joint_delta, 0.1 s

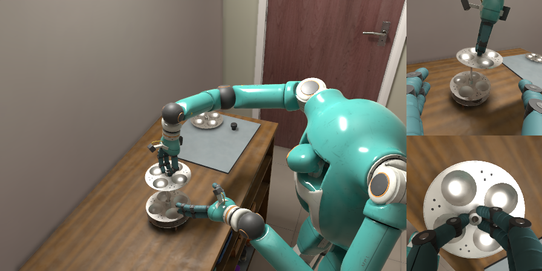R joints 74 48 -45 84 -109 98 -68, 565 -205 196, 15 3 -99, 38 -92 3, 9, tips 0 -15 145, 12 11 146, -12 11 146. L joints 35 30 -26 116 -122 44 -102, 487 -24 220, 47 -85 -25, -87 -49 1, 126, tips 0 75 145, 12 -74 147, -12 -74 147. Torso joints 480. Base. Camera 627 840 1091, -15 -80 -58, -98 20 -3

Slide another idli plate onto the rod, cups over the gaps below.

R522466482468495489448491t500511496i500491497m500491497 L500500500500500500500500 B500500500
